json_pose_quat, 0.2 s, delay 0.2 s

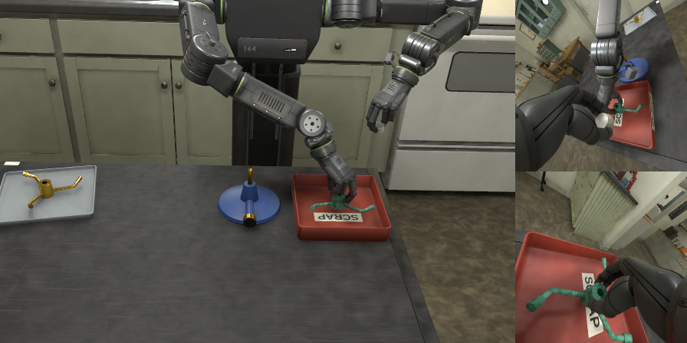R 512 165 808, 0 0 -100, 64 77 0, 23, tips 13 21 104, 20 57 105, 5 57 105, -8 35 47, -18 35 43. L 437 253 967, 0 0 -100, -64 77 0, 20, tips 12 -23 104, 20 -56 105, 6 -57 106, -9 -36 47, -18 -35 43. Base. Camera 1593 -93 1608, -83 4 -56, 2 100 4
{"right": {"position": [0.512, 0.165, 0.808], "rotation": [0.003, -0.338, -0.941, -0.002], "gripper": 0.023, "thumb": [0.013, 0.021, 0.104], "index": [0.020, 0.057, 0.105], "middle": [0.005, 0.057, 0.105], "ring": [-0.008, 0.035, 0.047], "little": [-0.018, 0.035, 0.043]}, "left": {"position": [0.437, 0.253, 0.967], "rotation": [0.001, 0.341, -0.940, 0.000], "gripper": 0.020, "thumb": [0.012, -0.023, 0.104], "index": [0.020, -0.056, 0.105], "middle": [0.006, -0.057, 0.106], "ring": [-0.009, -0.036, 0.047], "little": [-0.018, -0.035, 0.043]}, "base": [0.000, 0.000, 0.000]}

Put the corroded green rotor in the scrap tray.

{"right": {"position": [0.512, 0.164, 0.789], "rotation": [0.000, -0.338, -0.941, -0.003], "gripper": 0.008, "thumb": [0.013, 0.032, 0.102], "index": [0.020, 0.051, 0.104], "middle": [0.005, 0.051, 0.103], "ring": [-0.008, 0.035, 0.048]}, "left": {"position": [0.437, 0.252, 0.967], "gripper": 0.005, "thumb": [0.012, -0.033, 0.102], "index": [0.019, -0.053, 0.104], "middle": [0.005, -0.050, 0.104]}}
